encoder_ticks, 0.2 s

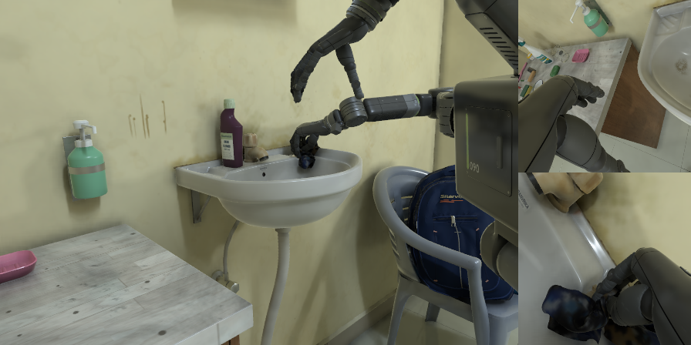R joints 92 108 -88 128 35 -53 53, 403 -539 960, 29 -34 -89, 89 -24 38, 0, tips 7 53 119, 22 46 123, 3 62 129, -13 49 121, -28 50 109. L joints 139 8 -84 100 98 -96 93, 362 -72 1163, 0 0 -100, -100 0 0, 96, tips 15 12 123, 21 -106 124, 4 -106 125, -13 -107 122, -28 -104 102. Torso joints 229. Camera 440 676 1185, 8 -97 -23, -100 -7 -4
3091,3279,1046,3500,2447,1450,2652,0,7,53,119,22,46,123,3,62,129,-13,49,121,-28,50,109,3633,2135,1093,3189,3158,959,3111,96,15,12,123,21,-106,124,4,-106,125,-13,-107,122,-28,-104,102,229

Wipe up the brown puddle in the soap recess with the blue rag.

3083,3304,1044,3488,2461,1482,2631,0,19,73,108,20,36,118,5,44,120,-13,48,121,-28,50,109,3633,2132,1093,3187,3158,959,3111,96,15,12,123,21,-106,124,4,-106,125,-13,-107,122,-28,-104,102,228
